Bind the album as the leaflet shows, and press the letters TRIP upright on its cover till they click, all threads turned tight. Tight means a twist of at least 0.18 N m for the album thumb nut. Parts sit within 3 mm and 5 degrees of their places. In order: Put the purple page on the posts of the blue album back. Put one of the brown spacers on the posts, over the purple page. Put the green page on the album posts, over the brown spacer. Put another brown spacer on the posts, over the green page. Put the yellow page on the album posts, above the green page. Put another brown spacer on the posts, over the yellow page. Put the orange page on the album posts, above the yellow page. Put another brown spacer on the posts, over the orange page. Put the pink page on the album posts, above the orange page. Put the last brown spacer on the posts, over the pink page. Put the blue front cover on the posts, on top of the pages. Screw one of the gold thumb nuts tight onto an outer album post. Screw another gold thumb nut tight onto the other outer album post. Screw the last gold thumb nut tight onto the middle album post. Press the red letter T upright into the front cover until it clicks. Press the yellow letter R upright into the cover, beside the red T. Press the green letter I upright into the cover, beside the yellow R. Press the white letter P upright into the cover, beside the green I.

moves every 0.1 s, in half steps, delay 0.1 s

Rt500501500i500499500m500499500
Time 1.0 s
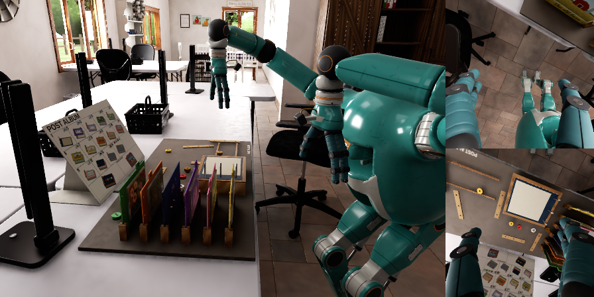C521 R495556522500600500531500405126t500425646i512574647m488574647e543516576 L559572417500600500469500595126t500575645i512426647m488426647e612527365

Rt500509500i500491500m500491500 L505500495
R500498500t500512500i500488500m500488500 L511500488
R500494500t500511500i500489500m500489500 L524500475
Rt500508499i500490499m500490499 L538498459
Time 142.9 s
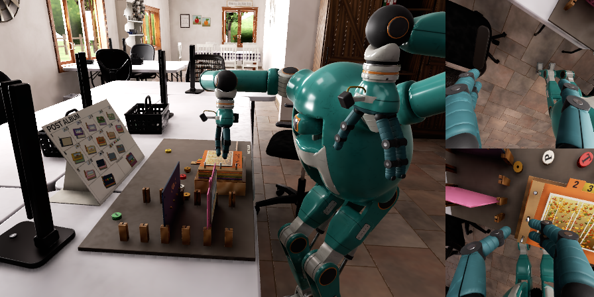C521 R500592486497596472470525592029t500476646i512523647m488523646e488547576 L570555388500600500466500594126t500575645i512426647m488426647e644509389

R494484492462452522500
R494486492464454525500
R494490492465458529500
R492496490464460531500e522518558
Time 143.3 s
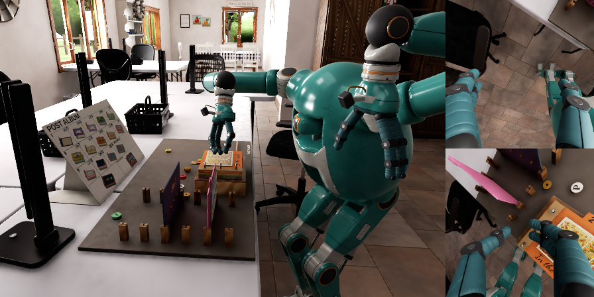C521 R499588483495584447436539567029t500476646i512523647m488523646e491551589 L570555388500600500466500594126t500575645i512426647m488426647e644509389

R492502490464462533500
R492508488463464537500
R492512488465466539500
R493512486464470541500
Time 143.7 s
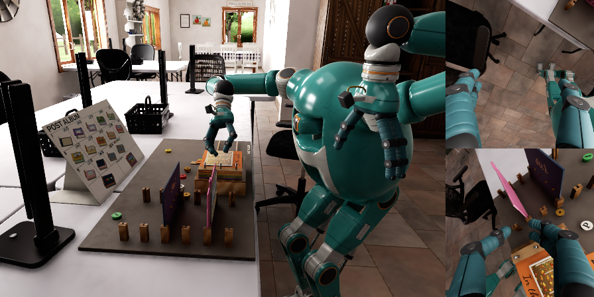C521 R497589480494566425412532535029t500476646i512523647m488523646e496557599 L570555388500600500466500594126t500575645i512426647m488426647e644509389

R493514486466474544500
R493514484468478540500
R494514480474482533500
R495514476482488525500
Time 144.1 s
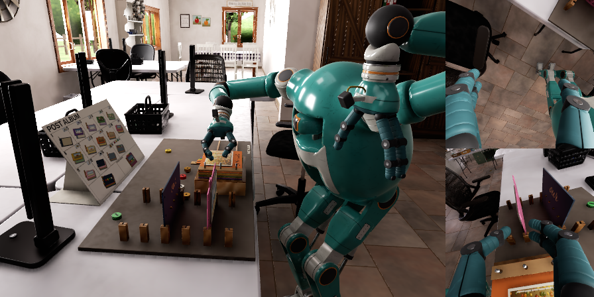C521 R496591477493544411401509512029t500476646i512523647m488523646e500565603 L570555388500600500466500594126t500575645i512426647m488426647e644509389

R497512477488494516500
R498510481
R499506487
hold
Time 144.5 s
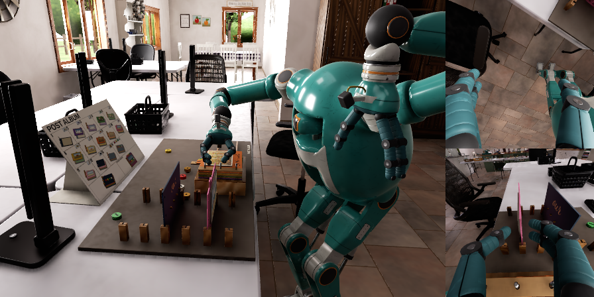C521 R495593472493537407400500507029t500476646i512523647m488523646e500571601 L570555388500600500466500594126t500575645i512426647m488426647e644509389

hold
hold
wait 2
R501502496t500505500i500495500m500495500
R499502494
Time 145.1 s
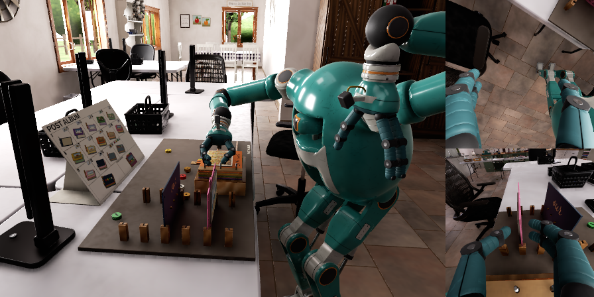C521 R495594471493537407400500507028t500477646i512522647m488522646e500571600 L570555388500600500466500594126t500575645i512426647m488426647e644509389

R501504488500500502500
R502506484t500504498i500497499m500497499e493506484
R500508480502500502500t500501500i500499500m500499500e490508479
R499508475
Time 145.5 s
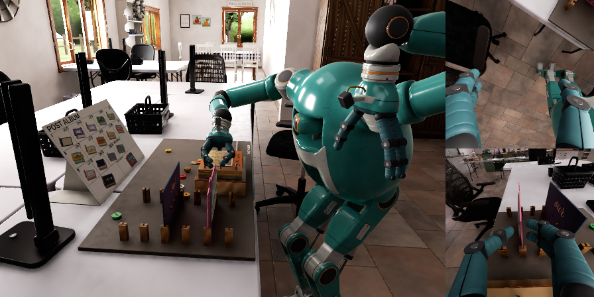C521 R495595468493537407400499507018t500483645i512517646m488518646e499573597 L570556388501600500466500594126t500575645i512426647m488426647e644509389

R497510475t500499501
R499510475
R499510479
R500508484
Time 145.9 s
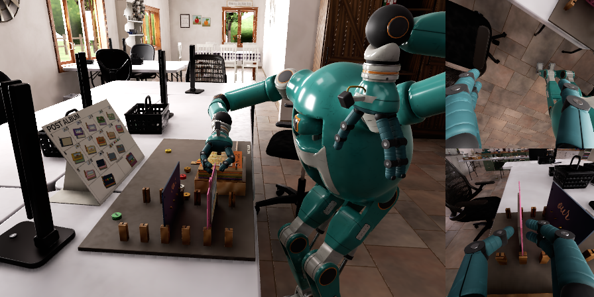C521 R495597463493537408400498507019t500482646i512518647m488518646e498576591 L570555388500600500466500594126t500575645i512426647m488426647e644509389

R498504489
R499502494
R499502496
hold
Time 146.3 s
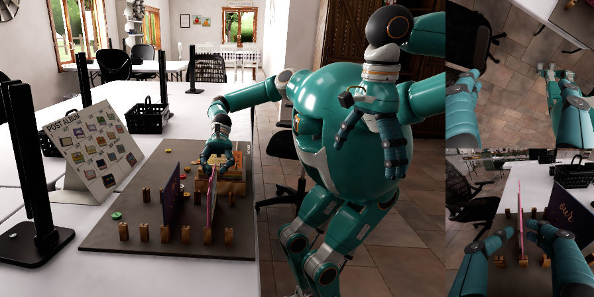C521 R495598461492537408400498507019t500482646i512518647m488518646e498577590 L570555388500600500466500594126t500575645i512426647m488426647e644509389

R500500500
hold
Rt500505500i500496500m500496500
Ri500495500m500495500
Rt500505500i500495500
Rt500505500i500495500m500495500
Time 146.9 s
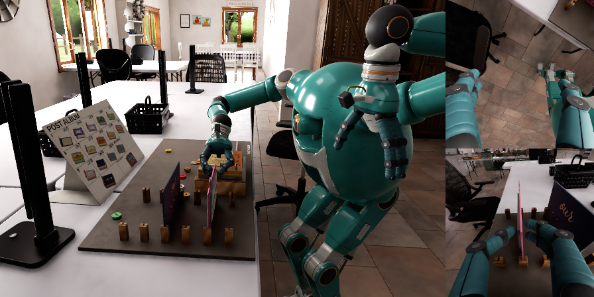C521 R495598461493537408400498507012t500486646i512514647m488514646e498577590 L570555388500600500466500594126t500575645i512426647m488426647e644509389

Rt500505500i500495500m500495500
Rt500505500i500495500m500495500
Rt500501500i500499500m500499500
Rt500513494i500490496m500491496
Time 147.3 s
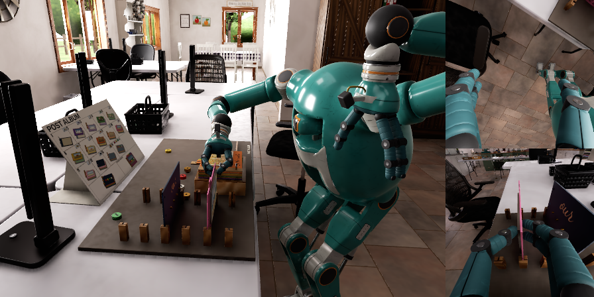C521 R495598461492537408400498507002t500491645i512510646m488510646e498577590 L570555388500600500466500594126t500575645i512426647m488426647e644509389

Rt500525485i500481490m500482490
Rt500533478i500474486m500475486
R500498500t500531479i500475486
R500492500i500474486m500475487
R500480500
R500464500
R502448502
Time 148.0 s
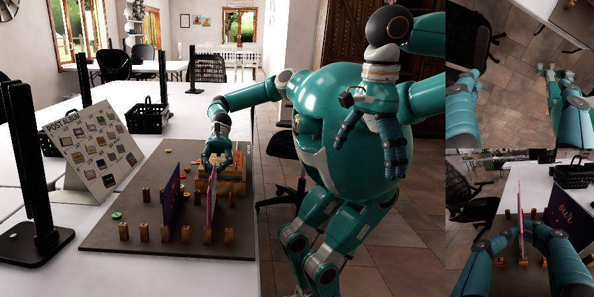C521 R495595461492537408400498508001t500491645i512510646m488510646e497575590 L570555388500600500466500594126t500575645i512426647m488426647e644509389

R502434511
R501428521
R502426537
R503428552e506426555
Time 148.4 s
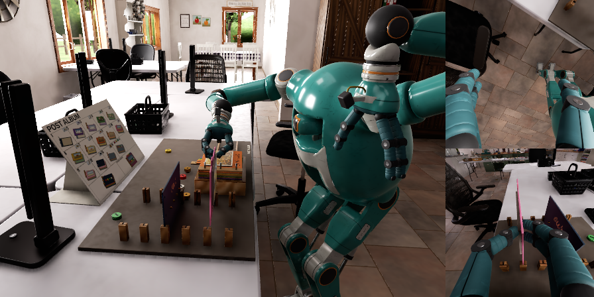C521 R495581464492537408400498508001t500492644i512510646m488510646e495565594 L570555388500600500466500594126t500575645i512426647m488426647e644509389

R501436568e520420574
R498448580498500498500e536416584
R496462591499500494500e554414590
R493474593499500494500
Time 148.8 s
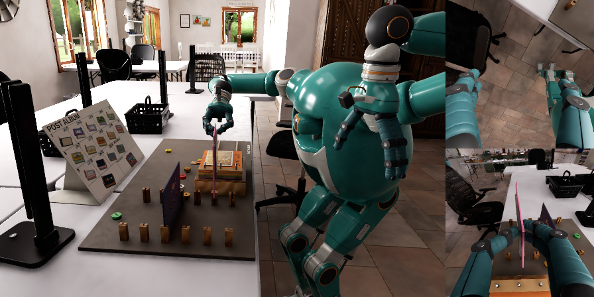C521 R495568480492537408400499508001t500492644i512510646m488510646e503547611 L570556388501600500466500594126t500575645i512426647m488426647e644509389

R491486584498500491500e568446579
R492492574496500491500e564474562
R491496566496502489500e558490552
R492502562497502479500
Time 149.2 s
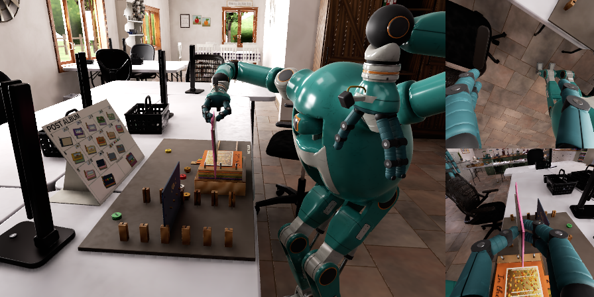C521 R493565498494536407401506508001t500492644i512510646m488510646e517539625 L570555388500600500466500594126t500575645i512426647m488426647e644509389

R493506560496502470500
R491510551495504460500
R492518545493506449500
R493522541493506441500
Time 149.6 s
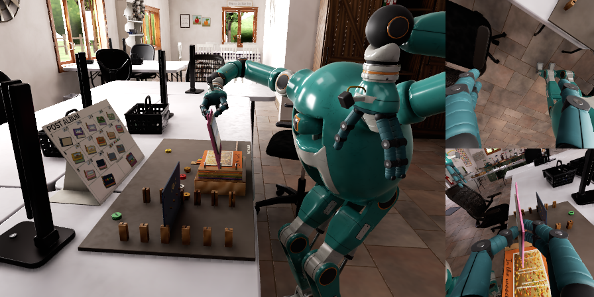C521 R492567510500535406405530511001t500492644i512510646m488510646e525540632 L570555388500600500466500594126t500575645i512426647m488426647e644509389

R491524539495504439500
R492524537498504438500e505516503
R494524538498502438500e507508506
R494524538500502438500
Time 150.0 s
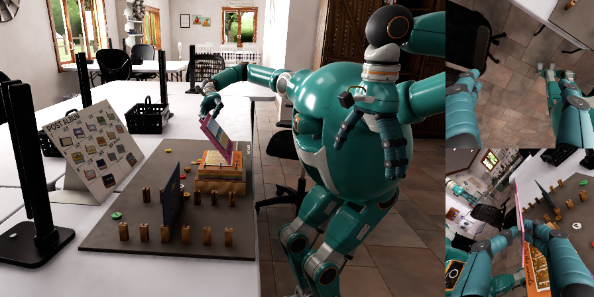C521 R491572518512529405429569513001t500492644i512510646m488510646e527543633 L570555388500600500466500594126t500575645i512426647m488426647e644509389

R494526538501502439500
R492528535505500442500t500529481i500473485m500474486
R493530531506500446500
R492534525505500452500
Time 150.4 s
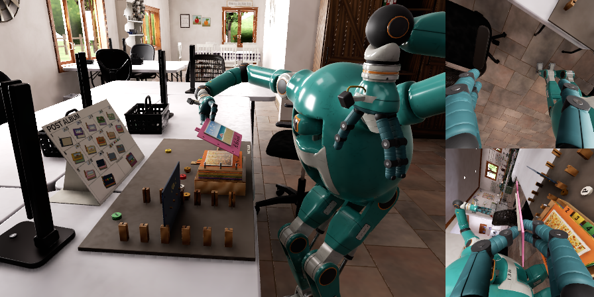C521 R489577526522524406466593515001t500492644i512510646m488510646e527546633 L570555388500600500466500594126t500575645i512426647m488426647e644509389

R494540519503498458500
R493540513504498466500
R493538511504498474500
R496528507504500482500
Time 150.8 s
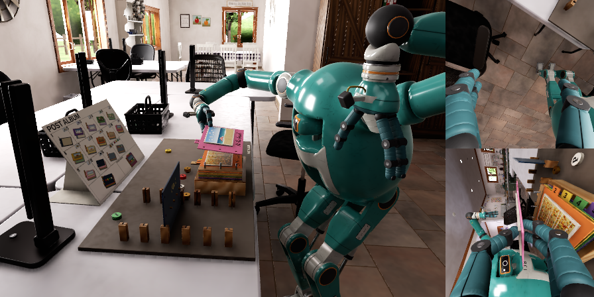C521 R488585530529519406494598518001t500492644i512510646m488510646e524554632 L570555388500600500466500594126t500575645i512426647m488426647e644509389

R497518503503500488500
R500508502
R500504500500500498500
R500500500
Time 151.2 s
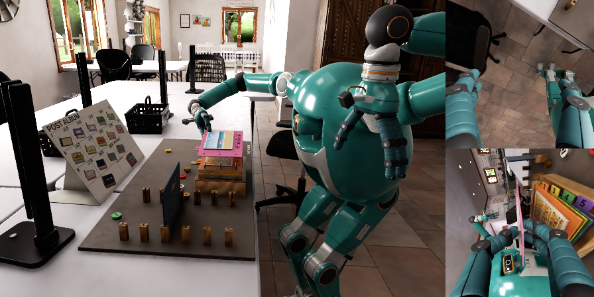C521 R487589531531519407501598520001t500492644i512510646m488510646e524556631 L570555388500600500466500594126t500575645i512426647m488426647e644509389

hold
hold
R500502500
R500506500502500500500
R500510498506500501500
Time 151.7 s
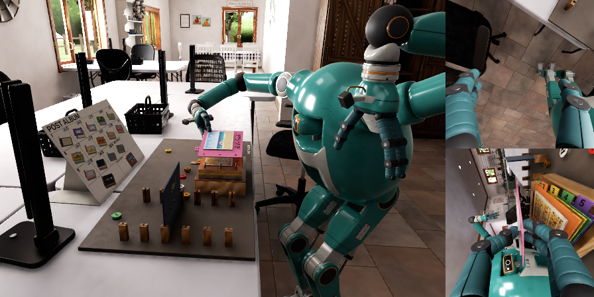C521 R487589531531519407501598521001t500492644i512510646m488510646e524556631 L570555388500600500466500594126t500575645i512426647m488426647e644509389

R500512498508498502500
R502514498506498501500
R502514498
R500512498
